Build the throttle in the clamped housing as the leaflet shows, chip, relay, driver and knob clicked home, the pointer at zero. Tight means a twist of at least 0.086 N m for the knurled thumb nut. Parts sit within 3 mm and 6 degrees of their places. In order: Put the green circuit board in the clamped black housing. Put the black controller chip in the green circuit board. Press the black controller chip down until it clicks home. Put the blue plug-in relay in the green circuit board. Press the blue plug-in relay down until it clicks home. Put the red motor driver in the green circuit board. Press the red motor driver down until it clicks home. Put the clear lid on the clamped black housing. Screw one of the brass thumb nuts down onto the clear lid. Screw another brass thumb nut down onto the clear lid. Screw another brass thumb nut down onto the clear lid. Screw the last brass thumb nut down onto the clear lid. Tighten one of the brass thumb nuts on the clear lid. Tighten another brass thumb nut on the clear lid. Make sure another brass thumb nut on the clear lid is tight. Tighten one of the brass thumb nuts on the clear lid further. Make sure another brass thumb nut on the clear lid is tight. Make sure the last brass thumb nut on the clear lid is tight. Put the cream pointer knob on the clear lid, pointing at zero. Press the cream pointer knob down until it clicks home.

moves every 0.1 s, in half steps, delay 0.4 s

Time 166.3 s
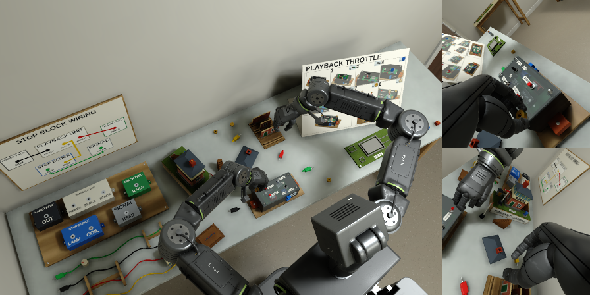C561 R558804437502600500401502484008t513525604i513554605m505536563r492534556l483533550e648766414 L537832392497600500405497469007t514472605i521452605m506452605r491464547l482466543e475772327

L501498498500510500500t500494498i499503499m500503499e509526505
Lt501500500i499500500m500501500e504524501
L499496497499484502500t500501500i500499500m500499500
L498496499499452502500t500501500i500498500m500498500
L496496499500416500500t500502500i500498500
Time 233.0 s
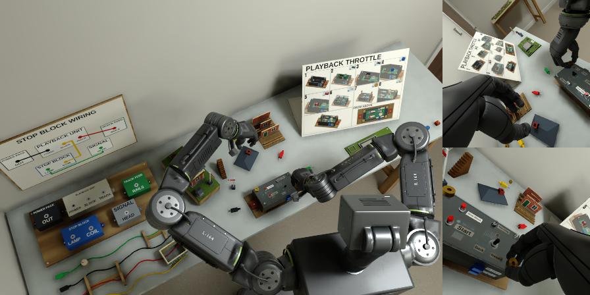C561 R572832395500600497473503596007t512528604i520548605m505548605r492535547l482535543e644759399 L525794415499600500413500452023t513479604i520443605m506443605r492467556l482467550e468750340

R503496499503514499500t501499500i500501500m500501500
R501496498500464500500t501499500i500501500m500502500
R501496498500422500500t501499500i500502500m500502500e530472493
R501498496500390500500t501498500i500503500m500503500
R504498495500370500500t500497500i500503500m500504500e606506522
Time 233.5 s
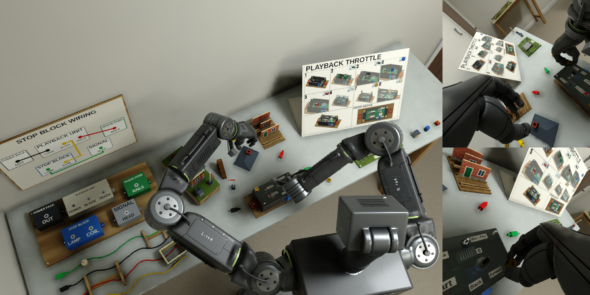C561 R573832395500600500553500585009t510527605i520548605m505548605r492535547l482535543e616741390 L524794414500600500413500452023t513479604i520443605m506443605r492467556l482467550e468750340

R504498495500360500500m500503500e638524528
R505498497502356501500t500500499i500502500r500500501l500499502
R505500497501354503500t501501500i500502500m500501500r500499505l500499504e641526506
R505498497502354501500t501501500e632536501
R506500496500354500500r500499503e597522494
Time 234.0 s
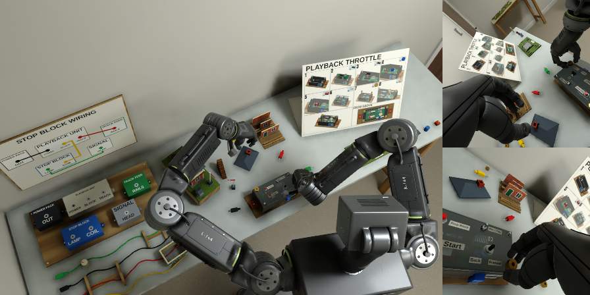C561 R572832395501600499491501600017t511523605i520552605m505553605r492535547l482535543e625737390 L524794414500600500413500452023t513479604i520443605m506443605r492467556l482467550e468750340

R504498499499372504500r500500502l500500501e532482485
R499496502500412506500l500500501
R497496503500448506500m501501500r500500503l501499503
R497498501501472504500
R492500498501480503500l500500501e459474491
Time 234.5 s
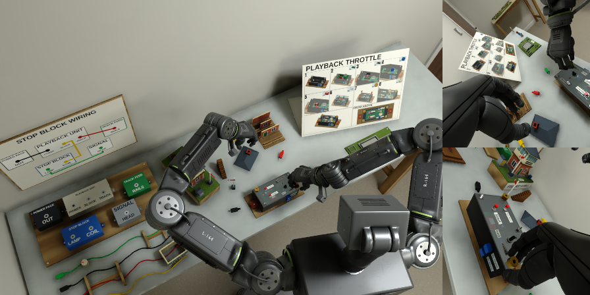C561 R573832394503600499409503541018t512524605i520554605m505554605r492534552l482534547e652743392 L525794414500600500413500452023t513479604i520443605m506443605r492467556l482467550e468750340

R468502488504480508500l500500501e536580531
R487498496501482503500e608664542
R515496505499482497500t501504499m500502501e637702530
R527498507497482495500t501510498m501508503e594646510
R520500504499480497500t500509498
